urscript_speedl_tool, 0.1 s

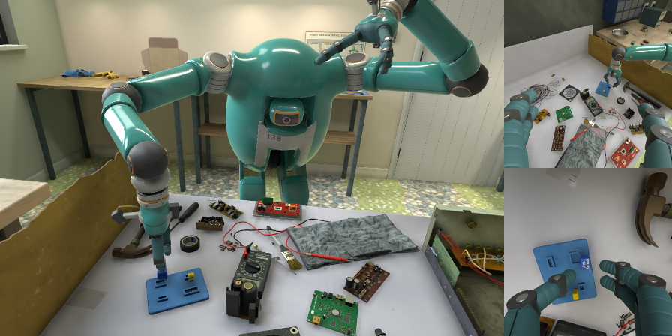R -188 460 534, -1 100 4, -23 -4 97, 30, tips 0 -24 145, 12 23 146, -12 23 147. L 209 57 685, -59 56 -57, -68 3 73, 126, tips 0 75 145, 12 -74 147, -12 -74 147. Base. Camera 525, 1 41 91, 100 -2 0

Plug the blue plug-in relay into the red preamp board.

speedl(in_tool([0.019, -0.017, 0.080, -0.13, 0.02, 0.03]), a=5) # right
rq_move(194) # right
set_thumb([0.000, 0.000, 0.000]) # right
set_index([0.000, 0.000, 0.000]) # right
set_middle([0.000, 0.000, 0.000]) # right
speedl(in_tool([0.000, 0.000, 0.000, 0.00, 0.00, 0.00]), a=5) # left
rq_move(0) # left
set_thumb([0.000, 0.000, 0.000]) # left
set_index([0.000, 0.000, 0.000]) # left
set_middle([0.000, 0.000, 0.000]) # left
set_base([0.000, 0.000, 0.00])
